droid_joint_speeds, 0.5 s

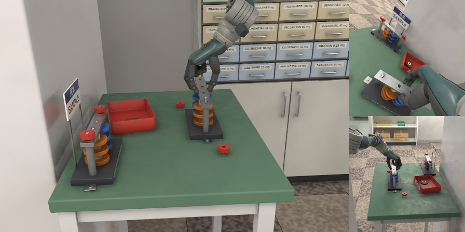R joints 74 37 -103 116 30 -70 86, 489 -19 116, -1 0 -100, 99 15 -1, 23, tips 14 28 124, 24 66 125, 6 66 126, -10 43 56, -22 42 51. Torso joints 826. Camera 451 920 406, 12 -92 -37, -99 -12 -3

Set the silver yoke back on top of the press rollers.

[0.00, 0.00, 0.01, -0.04, 0.01, 0.03, -0.03, 0.92, 0.002, -0.002, 0.002, 0.000, 0.000, 0.000, 0.000, 0.000, 0.000, 0.000, 0.000, 0.000, 0.000, 0.000, 0.000, 0.000]
